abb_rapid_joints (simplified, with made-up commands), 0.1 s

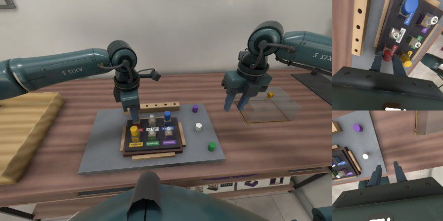R joints 96 59 -91 111 -85 93 -128, 425 -261 157, 0 0 -100, 0 -100 0, 34. L joints 89 24 -90 94 -91 89 166, 463 63 115, 1 0 -100, -99 -11 0, 29. Torso joints 353. Base. Camera 110 -8 483, 70 -7 -71, -10 -99 0
T_ROB_R: MoveAbsJ [96.2,59.3,-90.5,111.0,-85.2,93.1,-127.9], v10, fine, tool0;
T_ROB_R: g_MoveTo 33.9;
T_ROB_L: MoveAbsJ [89.4,24.4,-90.1,94.4,-90.7,89.5,166.4], v10, fine, tool0;
T_ROB_L: g_MoveTo 28.5;
Set_torso [352.7];
Set_base [0.0,0.0,0.0];

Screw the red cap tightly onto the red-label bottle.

T_ROB_L: MoveAbsJ [89.5,24.5,-90.1,94.5,-90.8,89.5,166.5], v10, fine, tool0;
T_ROB_L: g_MoveTo 0.0;
Set_base [0.0,-0.1,0.0];
